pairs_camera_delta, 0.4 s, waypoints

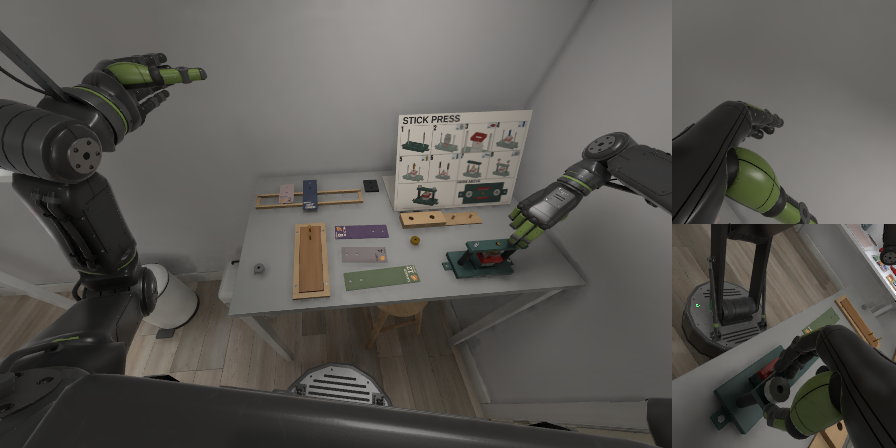R 465 34 555, -1 63 78, -86 39 -32, 35, tips 15 21 124, 24 72 126, 6 72 125, -10 40 66, -21 40 59. L -252 -249 358, 61 -58 54, 79 45 -42, 96, tips 15 12 123, 21 -106 124, 4 -106 125, -13 -107 122, -28 -104 102. Base. Camera 578, 0 -63 -78

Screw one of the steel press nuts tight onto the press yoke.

R: position x=+1 y=+1 z=+0 rotation rx=-0.6 ry=-2.2 rz=-3.4 grip=-1 thumb thumb_x=+0 thumb_y=+0 thumb_z=+0 middle middle_x=+0 middle_y=+1 middle_z=+0 ring ring_x=+0 ring_y=+0 ring_z=+0 little little_x=+0 little_y=+0 little_z=+0 | L: position x=+0 y=+1 z=+0 rotation rx=+0.0 ry=+0.0 rz=+0.0 | base forward=+0 left=+0 turn_left=+0.0
